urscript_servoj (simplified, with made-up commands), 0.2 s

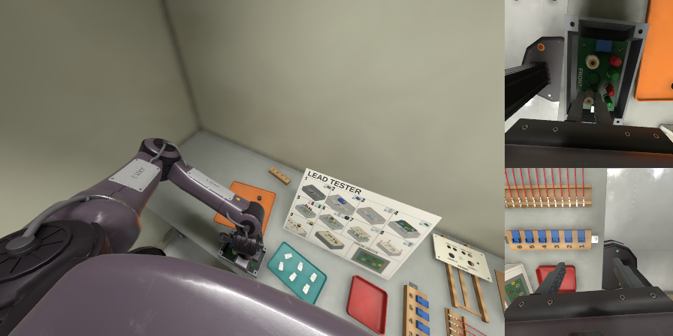R joints 66 130 -107 134 -52 -12 4, 134 -447 162, 0 0 -100, -99 12 0, 80. L joints 67 29 -115 116 -65 -34 78, 253 89 52, 0 0 -100, 99 -10 0, 17. Torso joints 830. Base. Head 20 50. Camera 125 24 756, 60 22 -77, 34 -94 0
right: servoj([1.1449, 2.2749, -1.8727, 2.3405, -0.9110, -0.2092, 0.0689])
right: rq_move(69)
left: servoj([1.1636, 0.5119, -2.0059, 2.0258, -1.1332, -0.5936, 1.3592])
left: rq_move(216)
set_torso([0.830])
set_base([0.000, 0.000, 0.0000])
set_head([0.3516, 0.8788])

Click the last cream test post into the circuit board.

left: servoj([1.1625, 0.5097, -2.0063, 2.0249, -1.1342, -0.5950, 1.3610])
left: rq_move(181)
set_base([0.000, 0.000, 0.0001])
